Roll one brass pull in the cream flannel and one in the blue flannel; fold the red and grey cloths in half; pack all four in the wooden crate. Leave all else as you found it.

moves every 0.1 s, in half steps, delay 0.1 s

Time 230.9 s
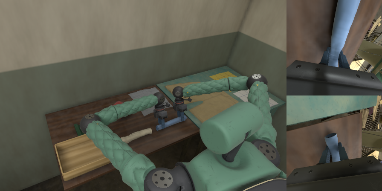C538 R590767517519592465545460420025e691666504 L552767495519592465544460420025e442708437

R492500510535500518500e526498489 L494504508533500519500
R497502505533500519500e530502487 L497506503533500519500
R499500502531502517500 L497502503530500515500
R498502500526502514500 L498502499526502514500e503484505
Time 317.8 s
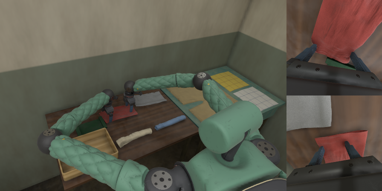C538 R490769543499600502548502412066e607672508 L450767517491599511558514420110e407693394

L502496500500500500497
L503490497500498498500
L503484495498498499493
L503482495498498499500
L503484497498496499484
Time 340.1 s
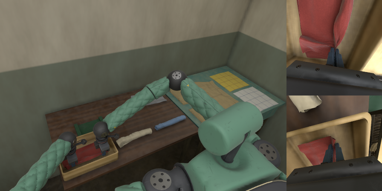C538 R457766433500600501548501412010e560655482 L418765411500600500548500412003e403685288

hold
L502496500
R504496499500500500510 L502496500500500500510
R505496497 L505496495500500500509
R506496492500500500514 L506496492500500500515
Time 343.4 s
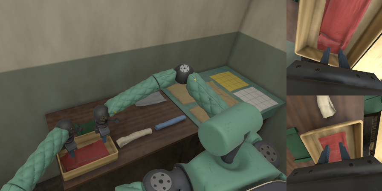C538 R457743443500600501548501412031e570645485 L415750418500600500567500426026e401685293

R552490568500502500500 L505498513500462500500
R560490576500504500503 L506498515500462502500
R565490581 L505498513500462502500
R563492579500502500500 L505496513500464500500
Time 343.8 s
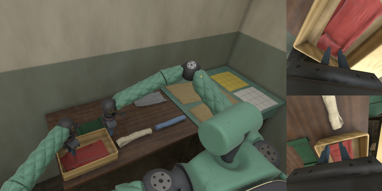C538 R466742457500600501546501411031e582643492 L415750421500600499584500446023e400685297

R563494581500504500500 L505498513500462500500
R565496579e558506527 L506498515500462500500
R565498579500504500500 L506498517500462500497
R562498577 L506498517502464500500
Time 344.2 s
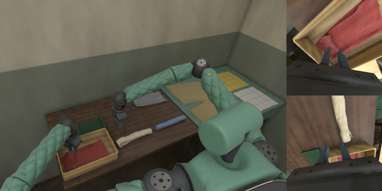C538 R479741474500600500544500410034e597643499 L416750424500600499596500471023e399685300

R565498579500504500503 L506500515502464501500e490498527
R570498582 L508500515500464502500e491498529
R572500583502502500500 L508498517500462500500e491500531
R572504583502502500500 L508500515500462500500e491504529
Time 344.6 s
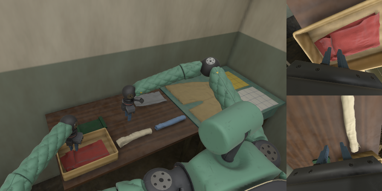C538 R492741490499600500542500409037e612643504 L417750428499600500600501496020e398685303

R570500584500504500500 L508500515500464500500e492504527
R572500585500504500500 L509502512500464500500e492502527
R574502585500504500500 L510502514500464500497e493502529
R571502581500504500503 L509510512499472504500e491502531
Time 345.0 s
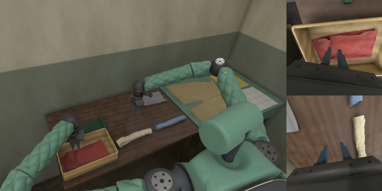C538 R507742508499600500540501409037e627645507 L418751431500600499597500523020e397685307

R570504582 L507524513498480507500
R569504580502502500500 L507534511498482509500
R566504576502502500500 L506540507498484509500
R563504571500504500500e532516504 L505536503498490507500
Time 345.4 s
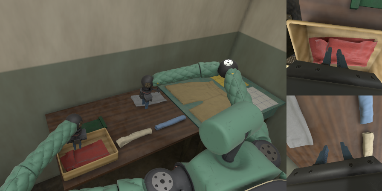C538 R521743525499600500539501408040e641647509 L420756434496600498592504540017e396686312

R563506571 L504532499
R558504568500504500503 L501524498
R557506562 L501520498
R551506557502502500500 L502514500
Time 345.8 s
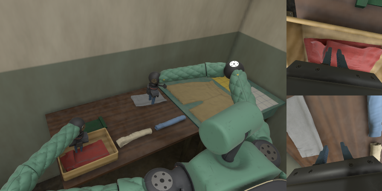C538 R533745540499600500536500407040e651650509 L420764434493600496590508544017e396687314

R549510556502502500500 L502512500
R547512556 L502506500
R543512551 L502502500
R543514549500502500500e503522505
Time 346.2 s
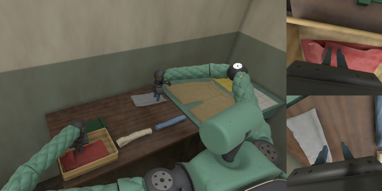C538 R543747552500600501535501406043e658653509 L420767434493600496590508543017e396688315

R542516547e501524506
R538518544e499522504
R538520544
R535520541500502500500
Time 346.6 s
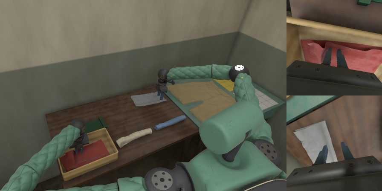C538 R551751562500600500534500406043e661656510 L420767434493600496590508543017e396688315

R534520537
R522512521
R510502508
hold
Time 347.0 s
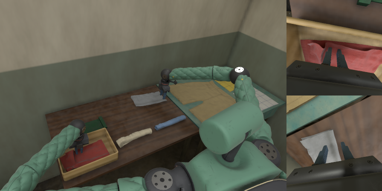C538 R557756569500600500533500406043e663660510 L420767435493600496590508543017e396688315

hold
L502498500
L502500500499500502507
L500498498498500507500
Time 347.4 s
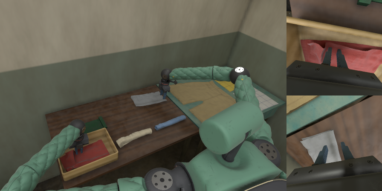C538 R557755569500600500533500406043e663660510 L420767434493600496590508543017e396688315

L497494495498500507515
L494496493498500507500
L492496494497500505508
L493496496
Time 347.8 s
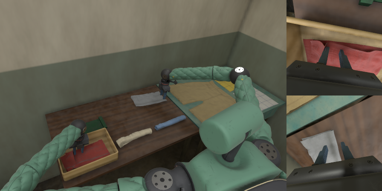C538 R557756569500600500533500406043e663660510 L419767434489599495589512543032e396688315

L493498496500500500508
L494496493501500498500
L494498493503500497508
L492498494503500495500
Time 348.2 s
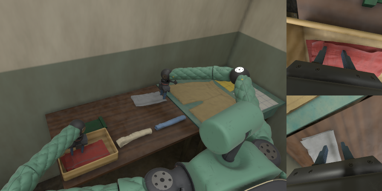C538 R557756569500600500533500406043e663660510 L417767433489599495589512543048e396688314

L493498496501500496508
L493498496501500498500
L495498495501500498508
L494498493501500498500
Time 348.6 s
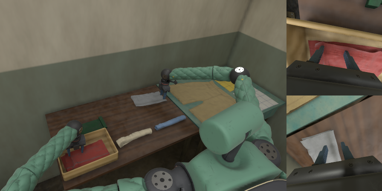C538 R557755569500600500533500406043e663660510 L415767432492600496590509543064e396688312

L494498493501500498508
L492498494501500498500
L493498496501500498506
L495496495
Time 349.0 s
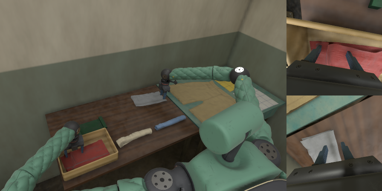C538 R557755569500600500533500406043e663660510 L413767431495600497590506543080e397687310

L495498495500500500505
L495498495500500498500
hold
hold
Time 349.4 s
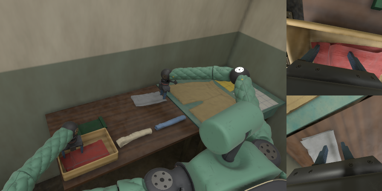C538 R557755569500600500533500406043e663660510 L412767431496600498590505543091e397687308

L501496498
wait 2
L502484500502500500496
L502472500503500497492
L504462499503500495500
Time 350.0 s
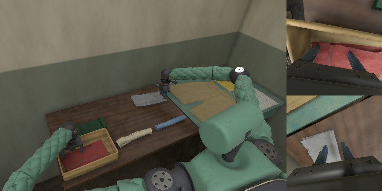C538 R557756569500600500533500406043e663660510 L411766430497600498590503543083e397687307

L504458501503502495500
L505452503501510498500
L507448504500518500492
L512444507500522500500
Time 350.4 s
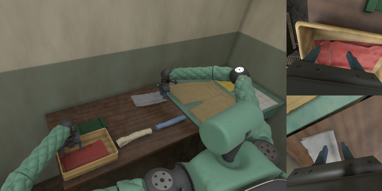C538 R557755569500600500533500406043e663660510 L412759431500600500591500541083e398686306

L515440511500524500495
L517448512500522500500
L518458514500522500500
L523472519500526500500
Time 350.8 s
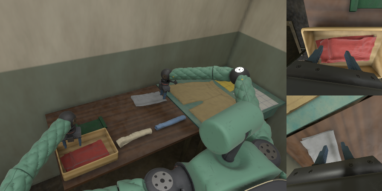C538 R557756569500600500533500406043e663660510 L414748433500600500597500526070e397685307

Re484510504 L529480526500528500495e491494548
L538486536500528500500
L542486545500528500500
L550488554498528500500
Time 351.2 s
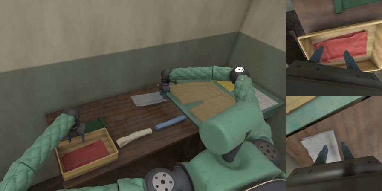C538 R557755569500600500533500406043e663660510 L419744438500600500600500507065e396684314

L556488560500528500495
L564490569500530500500
L565490571500528500500e493498607
L568490576500528500500e502496611
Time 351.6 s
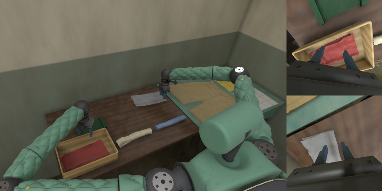C538 R557756569500600500533500406043e663660510 L430742451500600500599500486060e394684330

L571492577500528500495e503496613
L573494579500528500500e508500615
L571492581500528500500e515496620
L569494580502528500500
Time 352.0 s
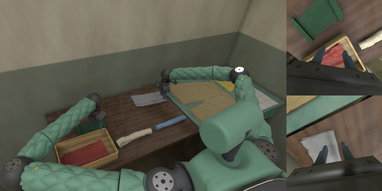C538 R557755569500600500533500406043e663659510 L444741467500600499594500467055e395683351

L569494578502528500495
L566494574500528500500
L561496572500528500500
L558498570502526500500e533500601
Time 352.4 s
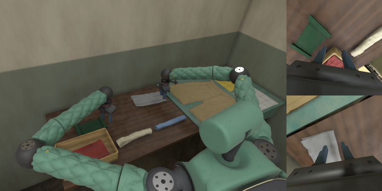C538 R557755569500600500533500406043e663659510 L458741483500600499586500449050e399682372

L556498569502520501500
L557500573502518501500
L560504576500518502500
L558508578500518500500
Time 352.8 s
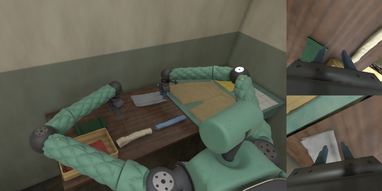C538 R557755569500600500533500406043e663659510 L470741498499600500576500435050e405682390

L561508580502518500497e553506600
L559510580502518500497
L556510579502518501497
L556514579502518501500
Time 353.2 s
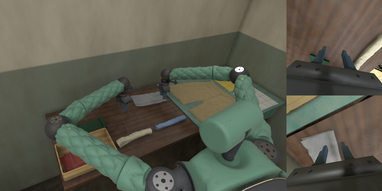C538 R557756570500600500533500406043e663659510 L481744515499600500568500426048e414682407

L556516577502518501500
L553518573500518500500
L550518570500518500500e567512578
L547518565502518501500
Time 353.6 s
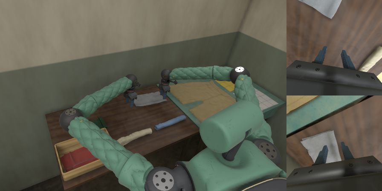C538 R558756570500600500533500406043e664659510 L494748533499600500556500417047e429685427

L541516558502516501500
L537518551502518500500
R500498498502500500503 L532520546502518500500
R502506501 L525520535502518501500
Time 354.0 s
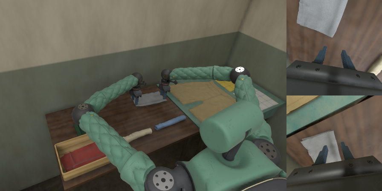C538 R558756570500600500533500406043e664659510 L501752544499600500547501411047e436687435

R507514504 L521522528502516501500
R510520508500500502500 L515522519502510500500
R510518508 L512528514500506500500
R508516506 L511530510500504500500
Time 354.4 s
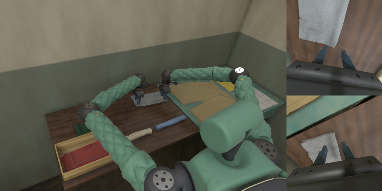C538 R559759571499600501533501406046e664661510 L506757550498600501537502407047e443690440

R505516505502498500500 L510532508e528524520
R503518503 L505530505502502500500e523520517
R502516501502500501500 L503526503
R502514500502500501500 L500522500500502500500
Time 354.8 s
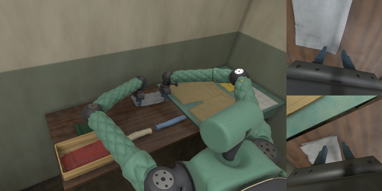C538 R560763572499600502534502406046e664663511 L508764553498600501535502406047e445693442

R500512498 L500514498
R497512497 L500510498
R499512496 L500510498
R500512498 L500508498
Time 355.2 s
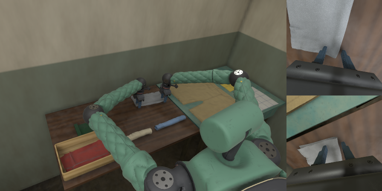C538 R561767573498600502534503406046e665665511 L508768553498600501534502406047e446695442

R500512498 L499504496
L499504496
hold
R500500498
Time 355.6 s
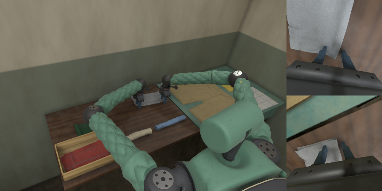C538 R561769573498600503534503406046e664667511 L508769553498600502534502406047e446695442

hold
R500498498500500500495 L500504498500500500494
R498498500
R499498502500500498493 L498504500498500499489
R497498503 L497504503498500499500
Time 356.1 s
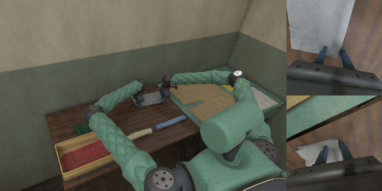C538 R560769573498600503534503406041e664667511 L508769553498600502534503406042e446695442

R497500503500500500492 L497504503498500499493
R497500503
R499498502500500500497 L498504500500500500496
R499500502 L497504503
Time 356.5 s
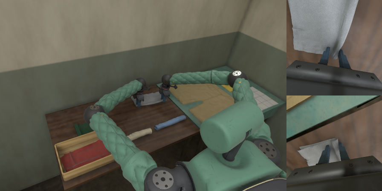C538 R560769574498600503534503406028e663667511 L508769554498600501534502406028e447696443

R499500504500500500493 L497504503500500498495
R499498504 L497504503
R497500505500500500494 L497504503500500500493
R497500505 L495504503
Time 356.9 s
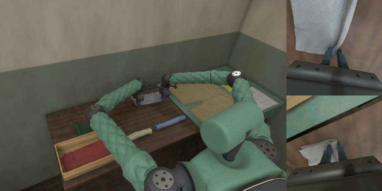C538 R560769575499600503534503406020e662667511 L508769555499600502534502406020e448696444

R499500502500500500494 L496504501498500500495
R499500502 L496504501
R499500504500500500494 L494504501500500500494
R499500504500500500494 L495504503500500500494
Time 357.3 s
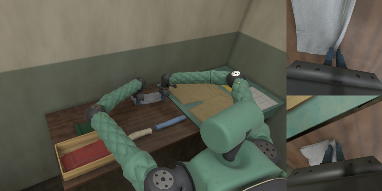C538 R559769576498600503534503406012e661668512 L507769556498600501534502406012e449696444

R499500504500500500495 L495504503500500500495
R499500502500502500495 L496504501500500500495
R500500502500502498495 L496504499500500500495
hold
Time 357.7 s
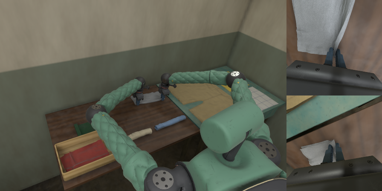C538 R559769577498600503534503406011e660668512 L507769558498600502534502406010e449696445

R501500498500500500495
R501500498500500500495e482508502
Re482510502
hold
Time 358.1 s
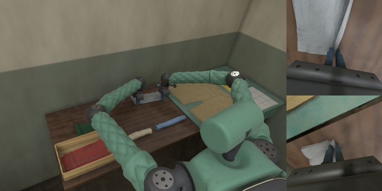C538 R559769578498600502534503406009e660668512 L507769558498600502534502406010e449696445

R500498498 L497502497
R501488496 L497494497
R501478496 L499482496
R501468496 L499470494
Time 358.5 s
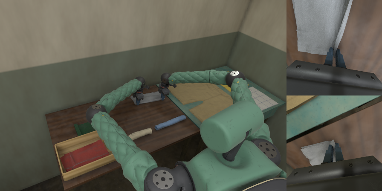C538 R559769577499600502534502406009e660667512 L507769558498600502534502406010e449696445

R501462496500498500500 L501462494500500498500
R501458496 L501460494e514488513
R501460496 L501460496498498499500
R501456496498500499500 L499454496
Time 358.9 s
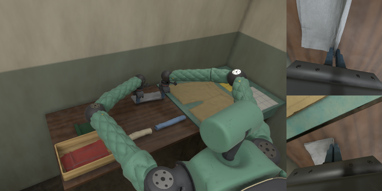C538 R559762577499600502535502406003e662664511 L507763557499600501534501406010e448693444

R499452494 L499454494
R497446495 L499448494500498500500
R497442495500498500500e484486500 L498442492
R499442494 L498442490
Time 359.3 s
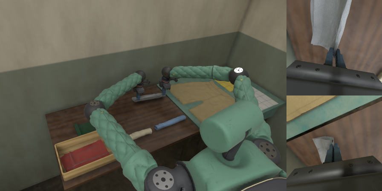C538 R559753577499600501535501406003e663660510 L507754557499600500535500406010e448688444

R498444492 L498444490
R496450491500498498500 L498450490498498500500
R494454491e478502503 L496454491e508484506
R486462487500498500500e476496502 L489464482500498500500e500488500
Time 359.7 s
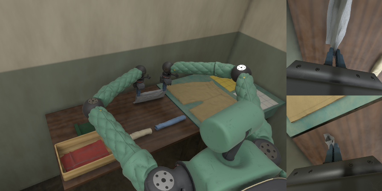C538 R558742576499600501536501407003e664654509 L507743555499600500536500407010e446683443

R481466480500498500500 L482466476500496500500e489494490
R466464469500496500500 L471466464e479496482
R456468462500496500500 L458468455500496498500e469496473
R445474454500496500500 L448474447500496498500e460498464
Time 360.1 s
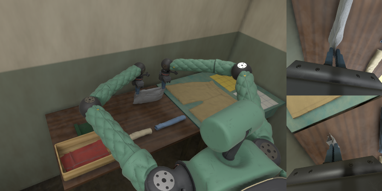C538 R554735572499600501538501407003e662650508 L503736551499600500538500407010e442679440

R441478451500496500500 L443478444500496500500
R440480449500496500500 L441480444500496500500
R441486451 L443486444
R442492450500498500500 L443490446498498500500
